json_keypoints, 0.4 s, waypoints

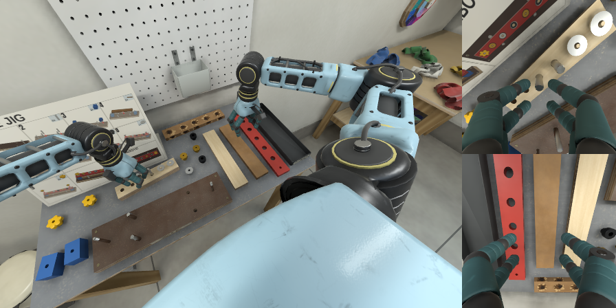R 412 -373 121, 0 0 -100, 16 99 0, 63, tips 19 -40 131, 19 40 131, -19 40 131, -19 -39 131. L 511 44 61, 0 0 -100, -77 -64 0, 24, tips 19 20 131, 19 -20 131, -19 -20 131, -19 20 131. Base. Camera 109 -48 577, 43 -37 -82, -64 -76 0
{"right": {"points": [411.7, -372.9, 241.1, 405.4, -413.8, 121.1, 418.9, -331.8, 121.2], "thumb": [18.6, -39.7, 130.9], "index": [18.6, 39.6, 131.3], "middle": [-18.6, 39.6, 131.3], "ring": [-18.6, -39.4, 131.3]}, "left": {"points": [510.6, 43.8, 180.7, 493.8, 29.7, 60.7, 527.6, 58.0, 60.7], "thumb": [18.6, 20.3, 131.2], "index": [18.6, -20.0, 130.9], "middle": [-18.6, -20.1, 130.8], "ring": [-18.6, 19.9, 130.8]}, "base": [0.0, 0.0, 0.000]}

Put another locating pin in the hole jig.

{"right": {"points": [411.7, -372.9, 241.1, 405.3, -413.8, 121.1, 418.8, -331.7, 121.2], "thumb": [18.6, -39.9, 130.9], "index": [18.6, 40.0, 131.3], "middle": [-18.6, 40.0, 131.3], "ring": [-18.6, -39.8, 131.3]}, "left": {"points": [510.0, 44.0, 178.6, 496.9, 32.7, 58.6, 523.6, 55.1, 58.6], "thumb": [18.6, 15.3, 131.2], "index": [18.6, -15.0, 130.9], "middle": [-18.6, -16.1, 130.8], "ring": [-18.6, 15.9, 130.8]}, "base": [0.1, 0.0, 0.000]}
